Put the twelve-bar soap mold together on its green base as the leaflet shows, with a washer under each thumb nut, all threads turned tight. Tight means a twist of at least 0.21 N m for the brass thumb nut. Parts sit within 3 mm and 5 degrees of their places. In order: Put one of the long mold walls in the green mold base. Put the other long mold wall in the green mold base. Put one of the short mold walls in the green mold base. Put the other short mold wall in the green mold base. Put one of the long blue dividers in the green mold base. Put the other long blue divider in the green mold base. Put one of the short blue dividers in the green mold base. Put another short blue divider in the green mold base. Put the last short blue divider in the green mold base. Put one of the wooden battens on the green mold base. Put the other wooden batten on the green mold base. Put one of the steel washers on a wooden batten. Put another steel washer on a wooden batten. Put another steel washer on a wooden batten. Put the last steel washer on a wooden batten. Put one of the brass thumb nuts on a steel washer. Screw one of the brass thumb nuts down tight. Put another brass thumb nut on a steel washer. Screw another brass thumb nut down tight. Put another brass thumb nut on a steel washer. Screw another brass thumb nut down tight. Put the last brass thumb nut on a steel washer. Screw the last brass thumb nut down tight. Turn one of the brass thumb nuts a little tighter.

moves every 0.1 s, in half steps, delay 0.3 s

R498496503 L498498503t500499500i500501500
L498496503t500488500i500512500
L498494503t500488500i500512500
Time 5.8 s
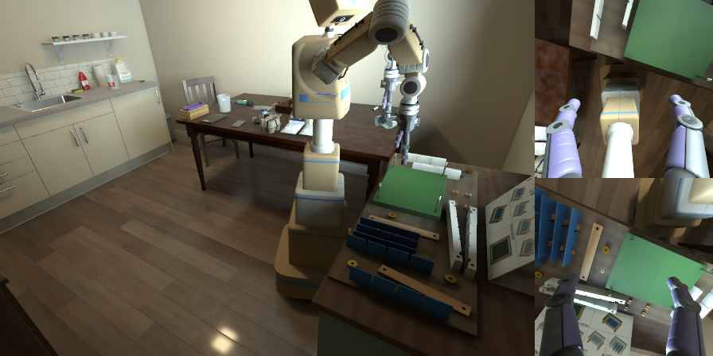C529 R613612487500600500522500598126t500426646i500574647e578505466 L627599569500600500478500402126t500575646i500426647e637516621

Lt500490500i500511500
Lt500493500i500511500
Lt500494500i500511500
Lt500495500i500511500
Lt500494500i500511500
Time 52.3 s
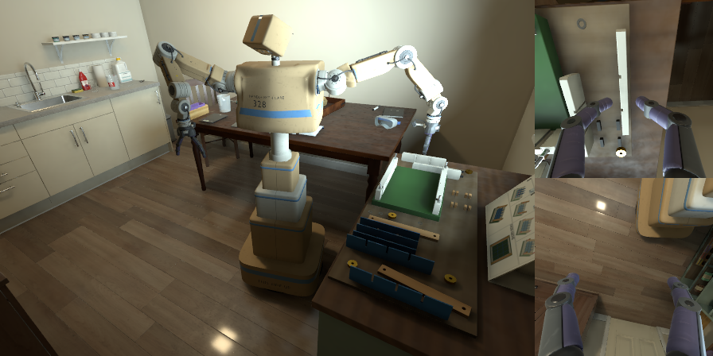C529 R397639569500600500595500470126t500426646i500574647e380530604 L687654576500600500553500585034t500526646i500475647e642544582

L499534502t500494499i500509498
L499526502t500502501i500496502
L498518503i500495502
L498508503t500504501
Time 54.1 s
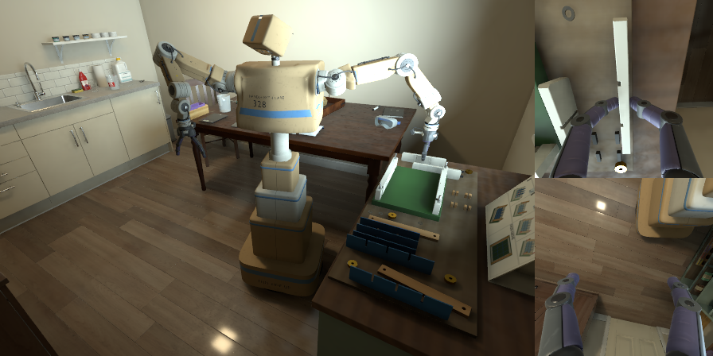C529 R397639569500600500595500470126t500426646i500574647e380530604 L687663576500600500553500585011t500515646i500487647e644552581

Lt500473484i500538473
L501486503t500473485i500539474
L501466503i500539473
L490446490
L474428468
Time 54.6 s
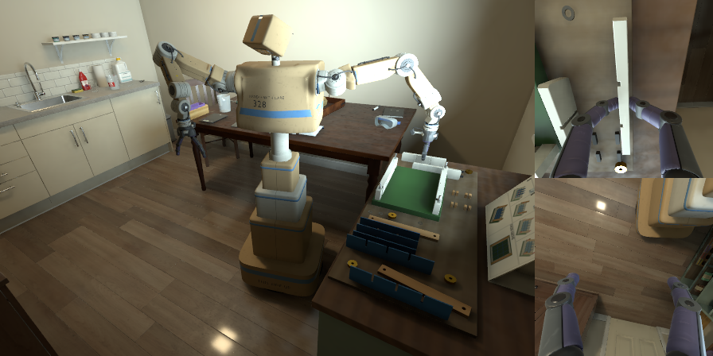C529 R398639569500600500595500470126t500426646i500574647e380530604 L687663576500600500553500585007t500513645i500489646e644552581

L463422448499500502500
L457422439
L456426436496500502500
L457428439e467444485
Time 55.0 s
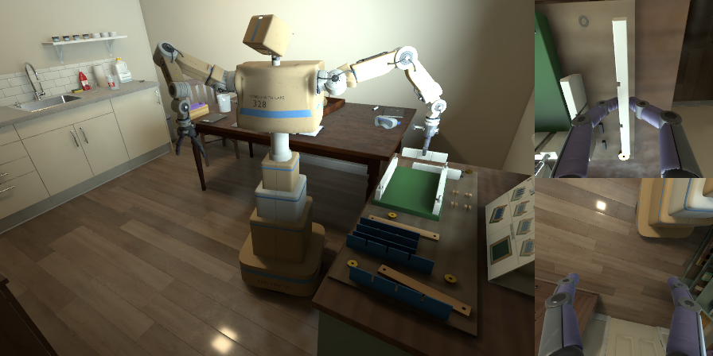C529 R397639569500600500595500470126t500426646i500574647e380530604 L683652571501600500553500585007t500513645i500489646e640539581

L455432438
L451440433498500503500
L452468431
L454510432
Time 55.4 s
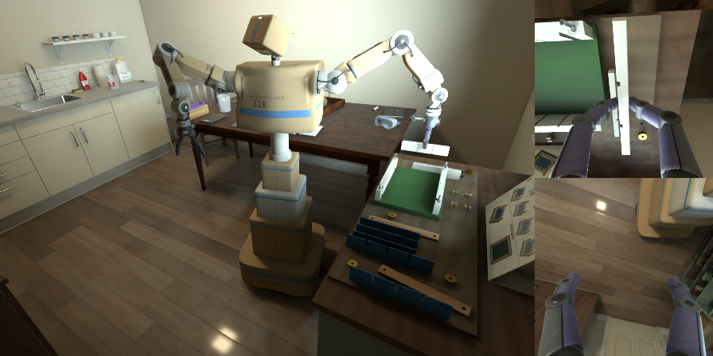C529 R397639569500600500595500470126t500426646i500574647e380530604 L674637558500600499553501585007t500513645i500489646e632527578

L463534448496500502500
L482534476
L495532497
L498536503
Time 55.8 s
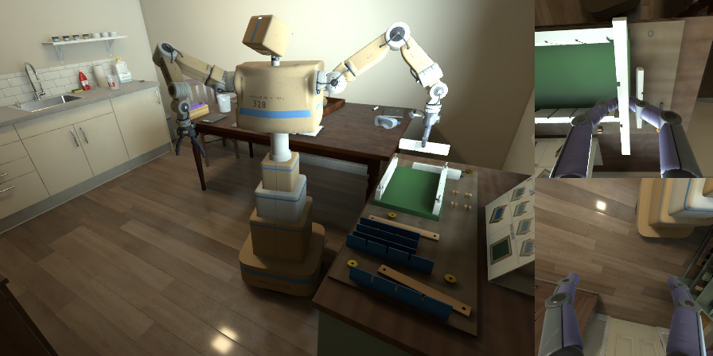C529 R397639569500600500595500470126t500426646i500574647e380530604 L664634543499600498553502585007t500512645i500489646e631526573

L499530502
L499514502
hold
hold
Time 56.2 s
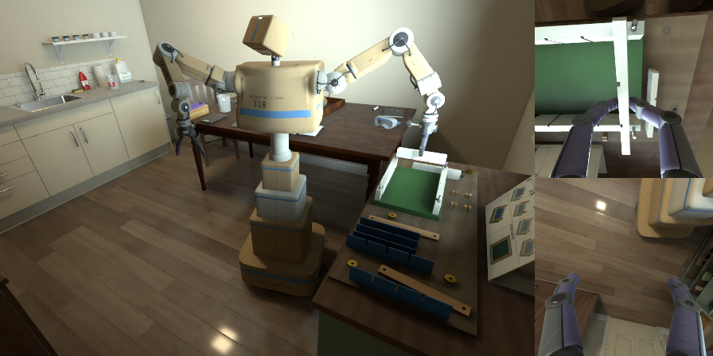C529 R397639569500600500595500470126t500426646i500574647e380530604 L663642541498600497553504585007t500513645i500489646e634531572

hold
hold
L501502503502500501500
L501506503
L499504502502500501500
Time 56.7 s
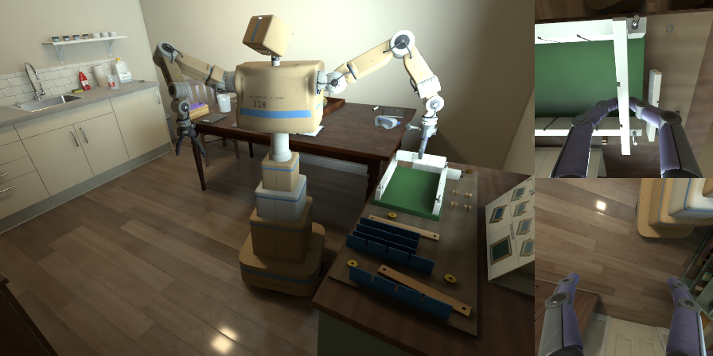C529 R397639569500600500595500470126t500426646i500574647e380530604 L663644541498600496553504585007t500513645i500489646e634531572

hold
hold
hold
L499498502
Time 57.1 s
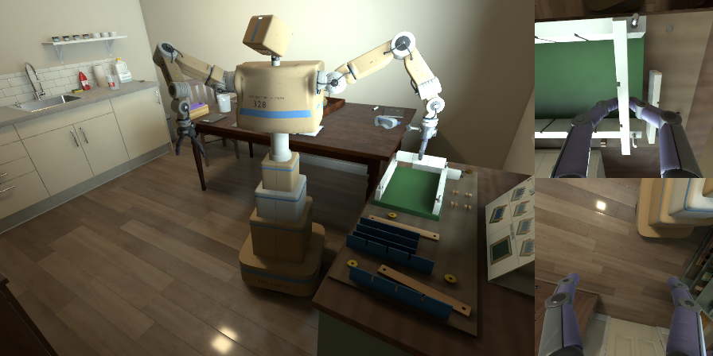C529 R398639569500600500595500470126t500426646i500574647e380530604 L663645541497600498553503585007t500513645i500489646e635533571

L499500502
L498504503
L498506503
L499508502
L501506503
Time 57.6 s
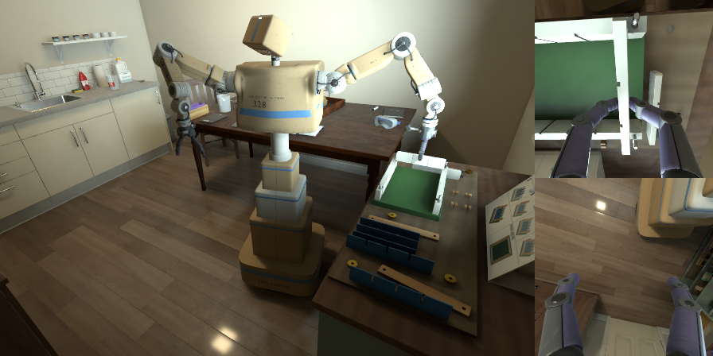C529 R397639569500600500595500470126t500426646i500574647e380530604 L663646541497600498553503585007t500513645i500489646e635533571

L499502504
hold
hold
L499496502
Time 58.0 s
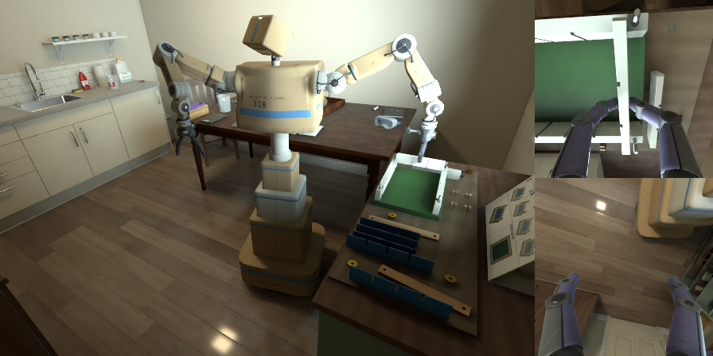C529 R397639569500600500595500470126t500426646i500574647e380530604 L663648541497600498553503585007t500513645i500489646e636535570

L499500502
L499512502
L499526502
L499534502
L498534503
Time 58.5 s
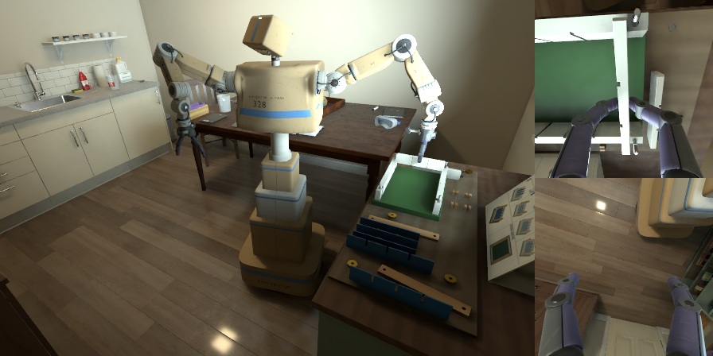C529 R397639569500600500595500470126t500426646i500574647e380530604 L663649541497600498553503585007t500513645i500489646e636536570

L498522503
L499512502
L499504502
hold
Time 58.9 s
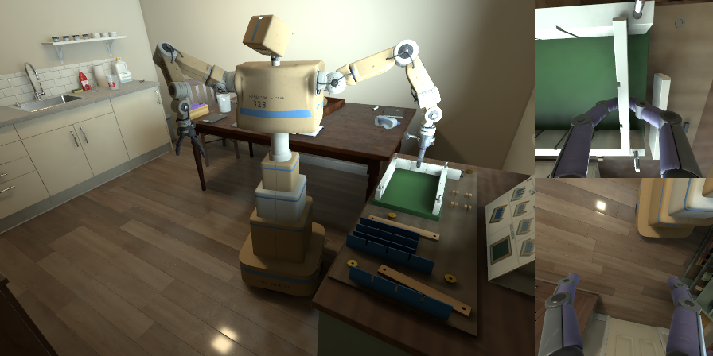C529 R398639569500600500595500470126t500426646i500574647e380530604 L663656541497600498553503585007t500513645i500489646e638541568

hold
Lt500480490i500531482
Lt500493497i500512495
Lt500501500i500499500
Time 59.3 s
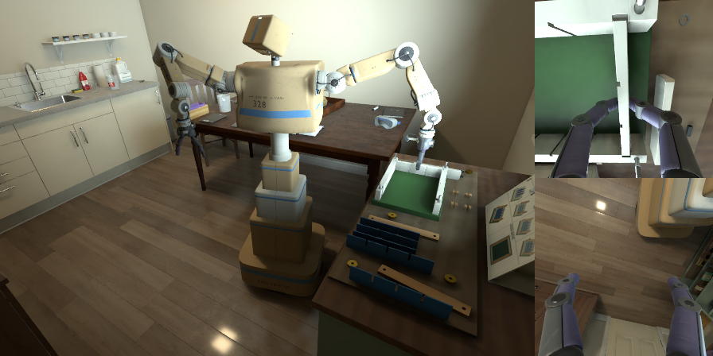C529 R397639569500600500595500470126t500426646i500574647e380530604 L663657541497600498553503585007t500513645i500489646e639542568

Lt500503500i500497500
Lt500505500i500496500
Lt500509501i500491500
Lt500506501
Li500495500
hold
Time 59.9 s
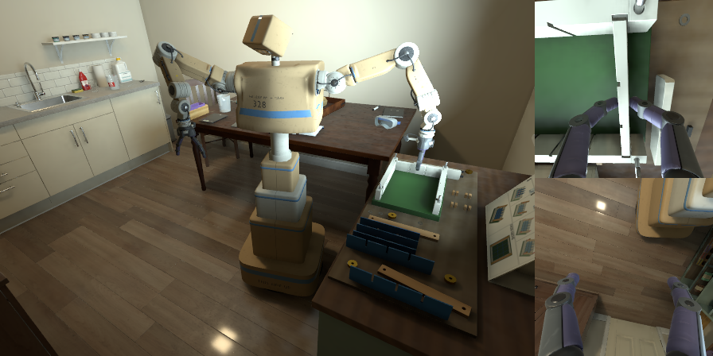C529 R397639569500600500595500470126t500426646i500574647e380530604 L663658541497600498553503585016t500518645i500485646e639542568

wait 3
L501492503
L499476504
L498460503
L496456502
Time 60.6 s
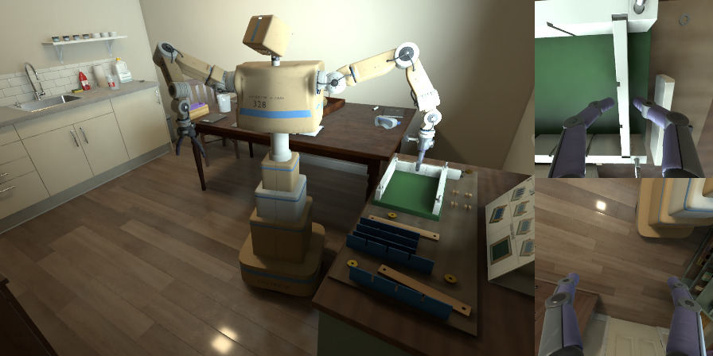C529 R397639569500600500595500470126t500426646i500574647e380530604 L663658541497600498553503585027t500522646i500478646e639542568

L505460503
L535456509501500498500
L568458517
L585490521502500497500
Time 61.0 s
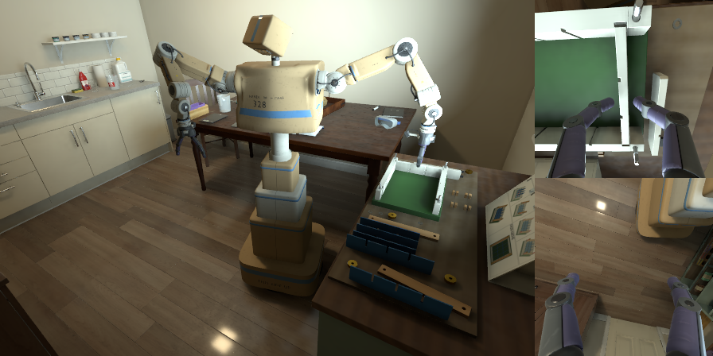C529 R397639569500600500595500470126t500426646i500574647e380530604 L663650541498600498553503585027t500522646i500478646e637536570

L585528521
L572544518502500497500
L554540513
L529522510
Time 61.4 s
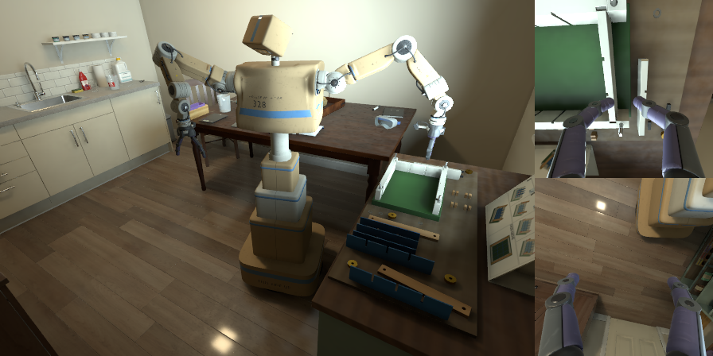C529 R397639569500600500595500470126t500426646i500574647e380530604 L677646545499600499553501585027t500522646i500478646e639541569

hold
hold
hold
L500512500t500499500i500501500
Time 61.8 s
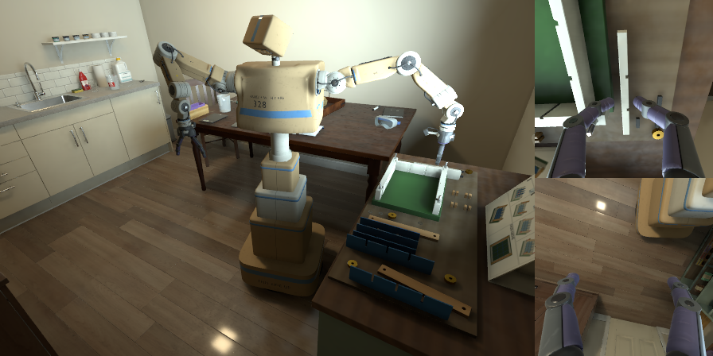C529 R398639569500600500595500470126t500426646i500574647e380530604 L687653547500600500553500585027t500522646i500478646e641550567

L500526500t500496499i500506499
L499532502t500499500i500501500
L498530503t500501500
L498522503
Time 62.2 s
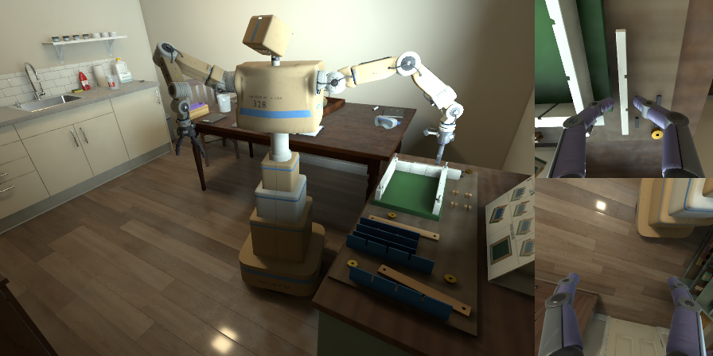C529 R397639569500600500595500470126t500426646i500574647e380530604 L687655546500600500553500585026t500522646i500479646e641552567

L499516502
L499508502
hold
hold
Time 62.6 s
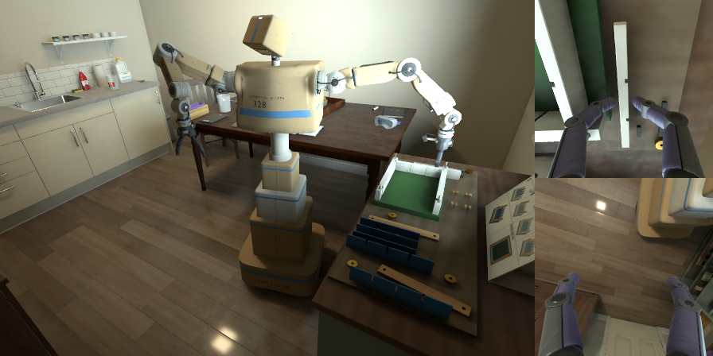C529 R397639569500600500595500470126t500426646i500574647e380530604 L687662546500600500553500585025t500522646i500480646e642556566

hold
Lt500496500i500504500
hold
Lt500496500i500504500
Lt500496500i500504500
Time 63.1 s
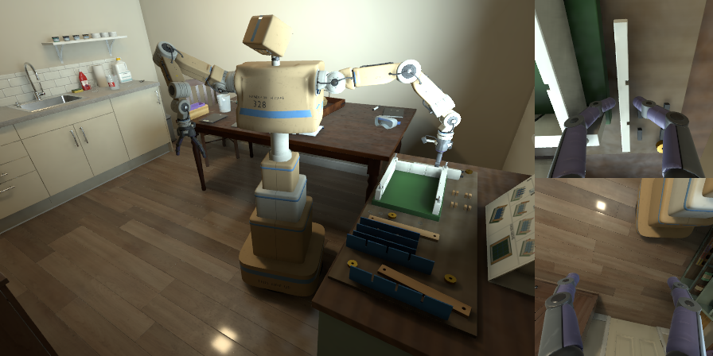C529 R397639569500600500595500470126t500426646i500574647e380530604 L687663546500600500553500585024t500521646i500480646e642557566

Lt500496500i500504500
Lt500496500i500504500
Lt500496500i500505500
Lt500496498i500507497
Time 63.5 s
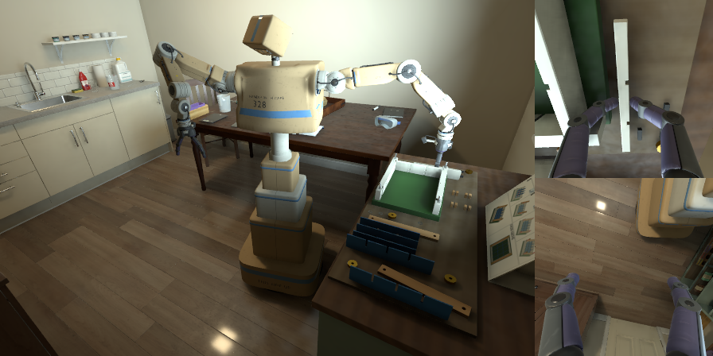C529 R397639569500600500595500470126t500426646i500574647e380530604 L687663546500600500553500585013t500515646i500485646e642557566

Lt500485493i500523489
Lt500475486i500535477
L501486503t500473484i500538474
L501466503t500473484i500538474
L498438503
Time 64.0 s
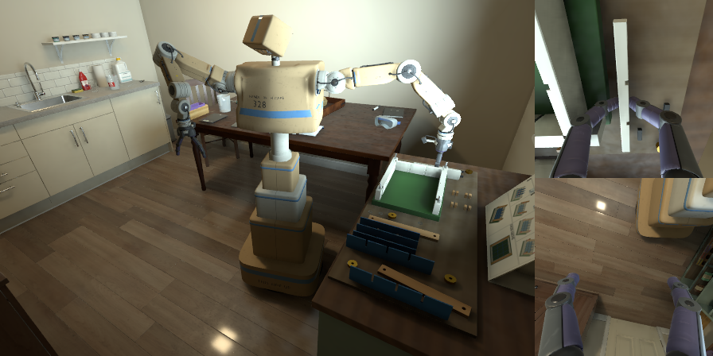C529 R398639569500600500595500470126t500426646i500574647e380530604 L687663546500600500553500585008t500513645i500488646e642557566

L496408502t500474485
L498390503
L499386502
L499410502
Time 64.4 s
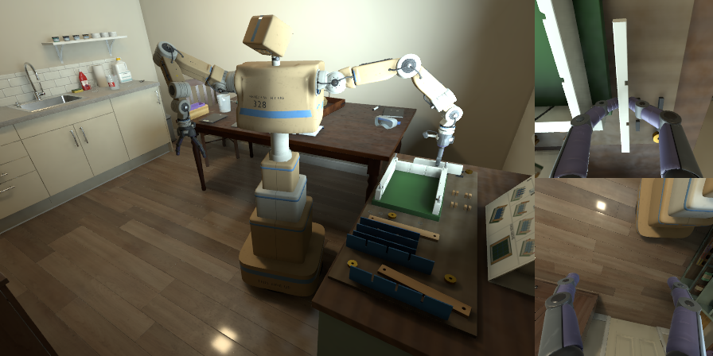C529 R398639569500600500595500470126t500426646i500574647e380530604 L687651546501600500553500585007t500512645i500488646e640548568

L499454502
hold
hold
hold
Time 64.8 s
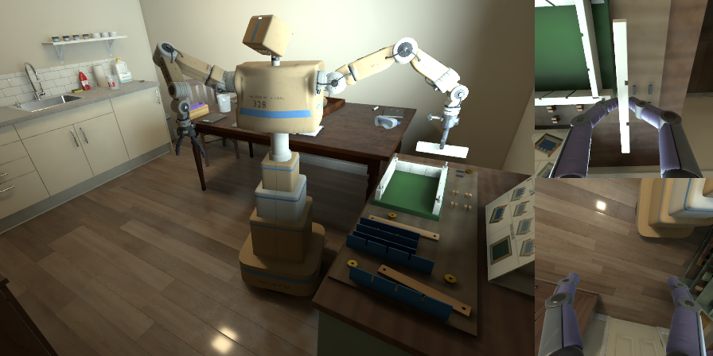C529 R397639569500600500595500470126t500426646i500574647e380530604 L687634546501600500553500585007t500512645i500488646e637537569

B501500500
B505499500
B511498500
B517498500
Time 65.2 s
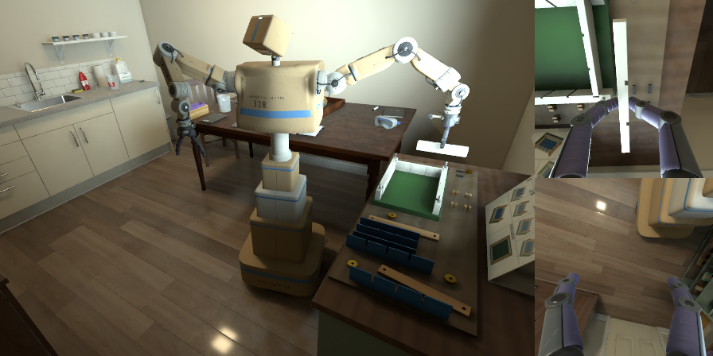C529 R397639569500600500595500470126t500426646i500574647e380530604 L687634546500600500553500585007t500512645i500488646e637537569

B521497500
B527496500
B532495501
B536495501
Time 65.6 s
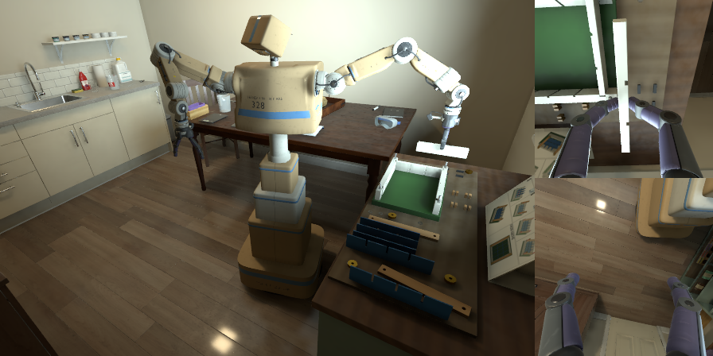C529 R395639563500600500595500470126t500426646i500574647e377530598 L684634540500600500553500585007t500512645i500488646e634537563

B540494500
B544494500
B548493501
B550493501
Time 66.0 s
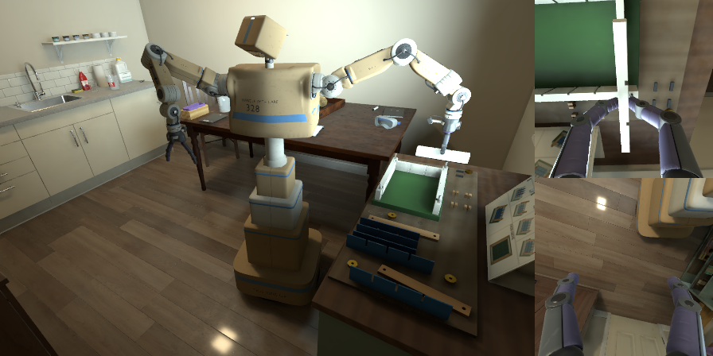C529 R388639549500600500595500470126t500426646i500574647e371530585 L678634527500600500553500585007t500512645i500488646e627537550

B552493500
B554493500
B555492501
B553492501
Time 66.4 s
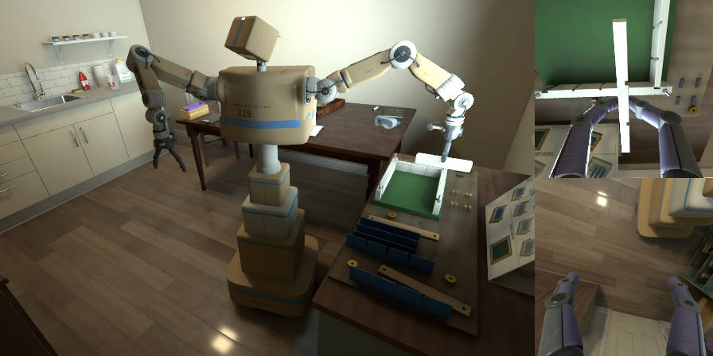C529 R379639530500600500595500470126t500426646i500574647e362530565 L669634508500600500553500585007t500512645i500488646e618537531

B553492500
B553492500
B551493501
B549493501
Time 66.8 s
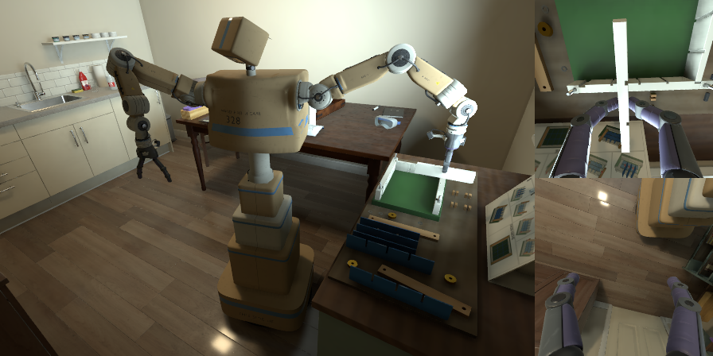C529 R369639509500600500595500470126t500426646i500574647e352530544 L659634488500600500553500585007t500512645i500488646e608537510

B545494500
B541494500
B538495501
B535495501
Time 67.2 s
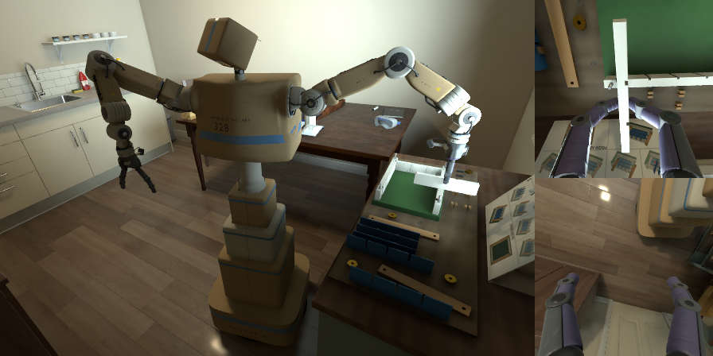C529 R360639489500600500595500470126t500426646i500574647e343530525 L650634468500600500553500585007t500512645i500488646e599537492

B529496500
B524496500
B519497500
B513498500
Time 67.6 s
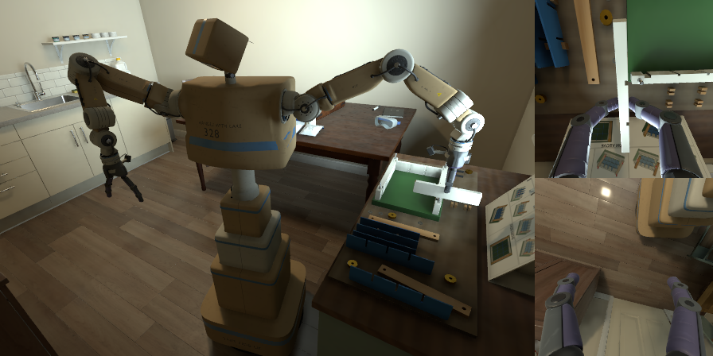C529 R354639475500600500595500470126t500426646i500574647e337530512 L644634455500600500553500585007t500512645i500488646e593537478

B507499500
hold
hold
hold
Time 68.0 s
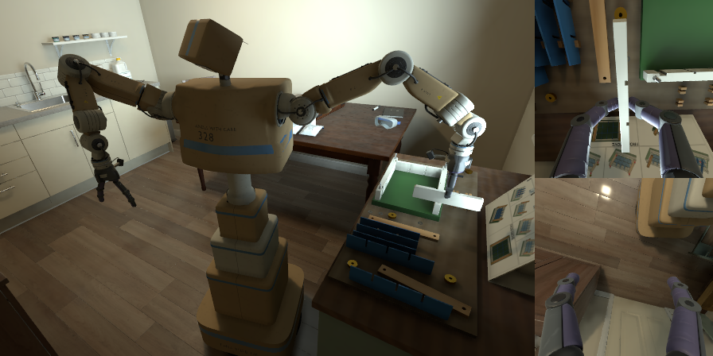C529 R351639470500600500595500470126t500426646i500574647e334530506 L641634450500600500553500585007t500512645i500488646e591537473

hold
hold
L489490527
L478486553
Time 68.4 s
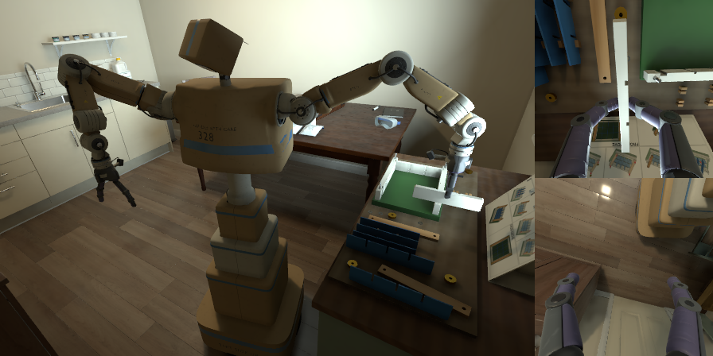C529 R351639470500600500595500470126t500426646i500574647e334530506 L641634450500600500553500585007t500512645i500488646e590537473

L470478576497500501500
L465476590
L462478595498502503500
L462486595
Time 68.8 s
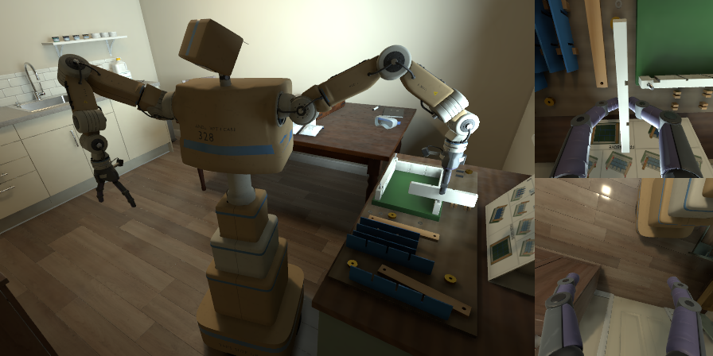C529 R351639470500600500595500470126t500426646i500574647e334530506 L638632460500600499553501585007t500512645i500488646e589531480

L465510590
L469534581499500502500
L481536545
L493530517
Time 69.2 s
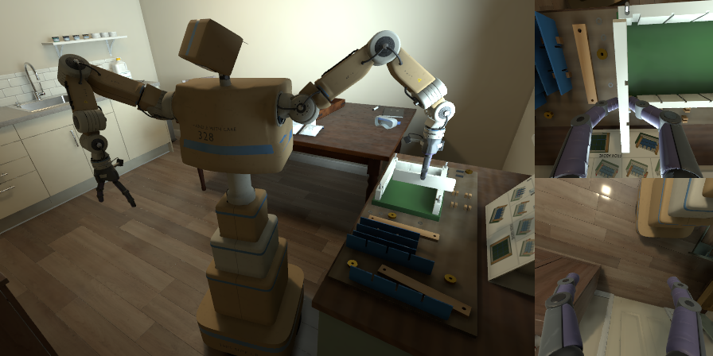C529 R351639470500600500595500470126t500426646i500574647e334530506 L630631479499600498553502585007t500512645i500488646e585524493

L498534503
L499536502
L499524502
hold
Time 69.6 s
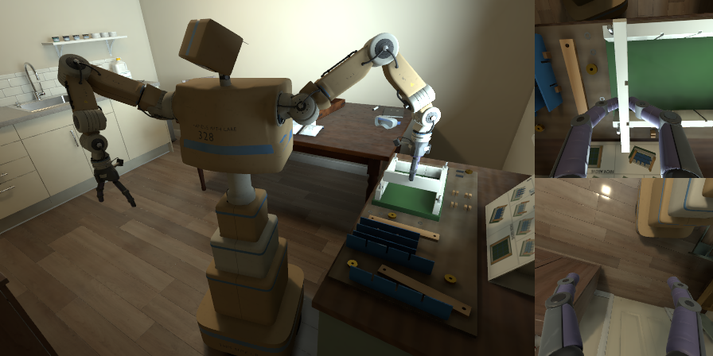C529 R351639470500600500595500470126t500426646i500574647e334530506 L628639485499600497553503584007t500512645i500488646e587528496

hold
hold
hold
L499502502
L498508503
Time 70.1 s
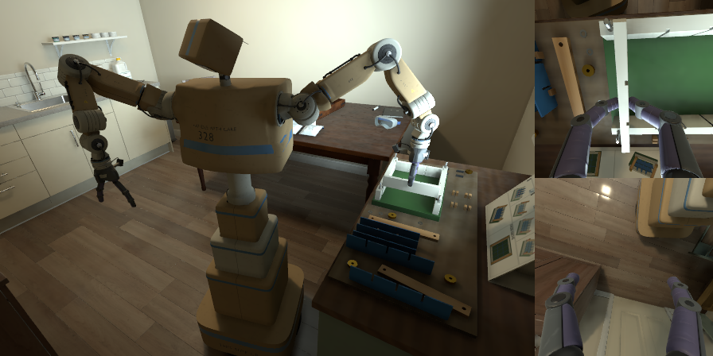C529 R351639470500600500595500470126t500426646i500574647e334530506 L628643485499600497553503585007t500512645i500488646e588530496

hold
hold
L501496503
hold
hold
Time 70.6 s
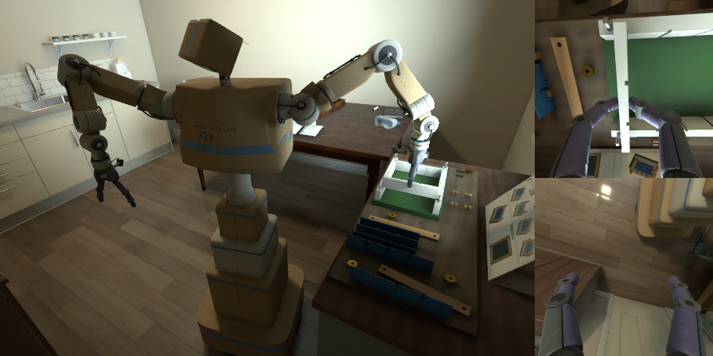C529 R351639470500600500595500470126t500426646i500574647e334530506 L628644485499600497553503585007t500512645i500488646e589531496

L498498503
L498502503
L499504502
L499506502
L499508502
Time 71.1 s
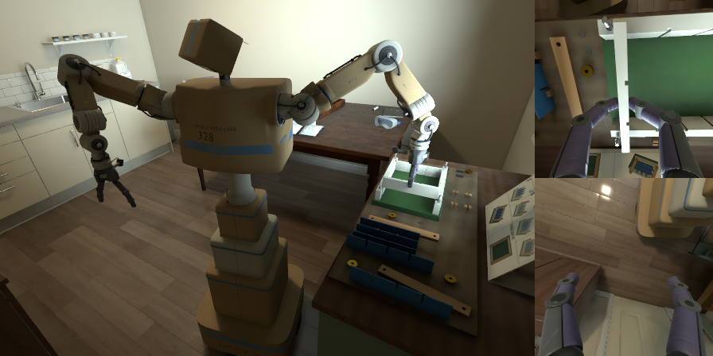C529 R351639470500600500595500470126t500426646i500574647e334530506 L628645485499600497553503585007t500512645i500488646e589532496

L499508502
hold
hold
hold
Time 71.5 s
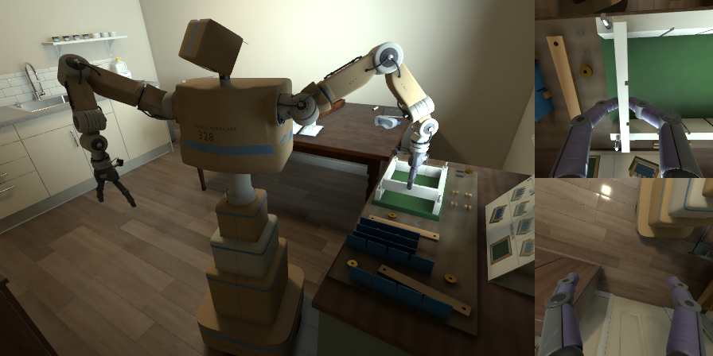C529 R351639470500600500595500470126t500426646i500574647e334530506 L628647485499600497553503585007t500512645i500488646e590533495

L498512503
L498528503
L499536502
L499534502
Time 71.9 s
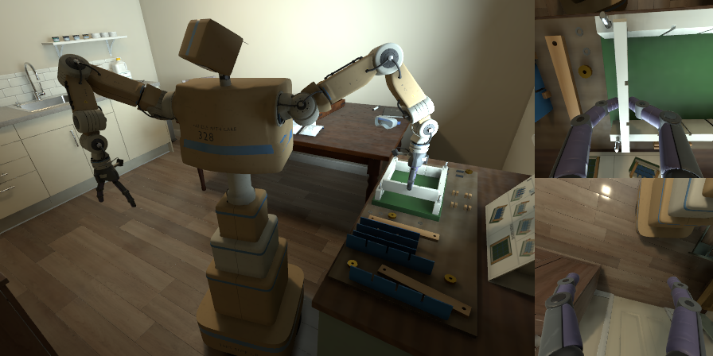C529 R351639470500600500595500470126t500426646i500574647e334530506 L628648485499600497553503585007t500512645i500488646e591534495

L499524502
L499512502
L498504503
hold
